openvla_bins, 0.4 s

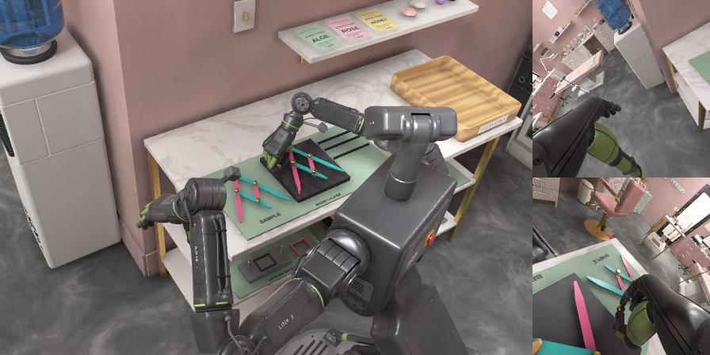R 38 -30 1813, -7 72 69, -66 48 -57, 3, tips 18 33 106, 18 58 108, 6 44 67, -10 41 60, -21 40 54. L -197 118 1210, -7 72 69, 78 47 -41, 96, tips 15 12 123, 21 -106 124, 4 -106 125, -13 -107 122, -28 -104 102. Base. Camera 1289, 7 -72 -69

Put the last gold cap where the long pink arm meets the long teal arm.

150 81 180 128 128 128 0 128 128 128 128 128 128 128 128 128 128 128 128 128 128 128 128 128 128 128 128 128 255 128 128 128 128 128 128 128 128 128 128 128 128 128 128 128 128 128 128
